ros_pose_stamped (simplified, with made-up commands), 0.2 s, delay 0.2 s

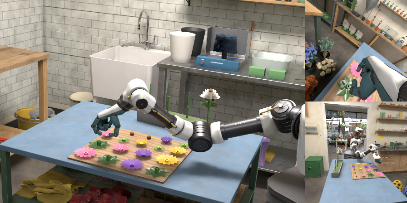R 557 -607 1013, 11 7 -99, 64 -77 2, 14, tips 17 26 107, 17 67 108, 6 44 74, -10 41 66, -21 39 60. Base. Camera 1391 764 1702, -58 -75 -32, -80 59 6
pose: {position: {x: 0.5574, y: -0.6068, z: 1.0129}, orientation: {x: -0.937, y: -0.342, z: -0.066, w: 0.015}}
gripper: {position: 0.0143}
thumb: {thumb_x: 0.0174, thumb_y: 0.0261, thumb_z: 0.1068}
index: {index_x: 0.0172, index_y: 0.0674, index_z: 0.1076}
middle: {middle_x: 0.0062, middle_y: 0.0435, middle_z: 0.0743}
ring: {ring_x: -0.0098, ring_y: 0.0406, ring_z: 0.0659}
little: {little_x: -0.0214, little_y: 0.0394, little_z: 0.0598}
base: {forward: 0.0000, left: 0.0000, turn_left: 0.000}

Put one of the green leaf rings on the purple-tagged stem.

pose: {position: {x: 0.5191, y: -0.7114, z: 0.9616}, orientation: {x: -0.968, y: -0.236, z: -0.079, w: 0.017}}
gripper: {position: 0.0145}
thumb: {thumb_x: 0.0175, thumb_y: 0.0260, thumb_z: 0.1068}
index: {index_x: 0.0171, index_y: 0.0679, index_z: 0.1069}
middle: {middle_x: 0.0062, middle_y: 0.0436, middle_z: 0.0744}
ring: {ring_x: -0.0098, ring_y: 0.0409, ring_z: 0.0661}
little: {little_x: -0.0210, little_y: 0.0396, little_z: 0.0599}
base: {forward: -0.0002, left: 0.0000, turn_left: 0.000}
